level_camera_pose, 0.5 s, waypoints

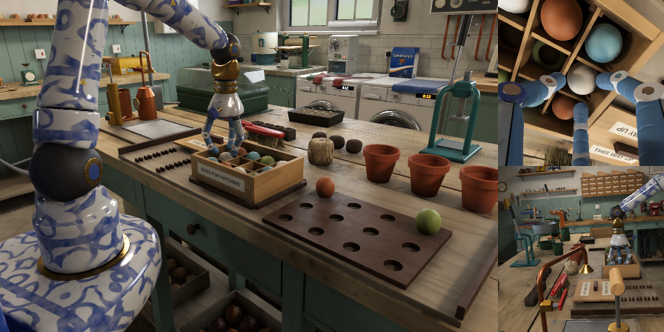R -66 298 895, -3 100 1, -70 -3 72, 39, tips 0 -28 147, 24 14 147, -24 14 147. Base. Camera 386, -1 36 93, 100 2 0
R484575474497600501430497572039t500500500i500500500m500500500 B500500500

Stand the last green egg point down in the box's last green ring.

R484570474497600501430497572039t500501500i500499500m501500499
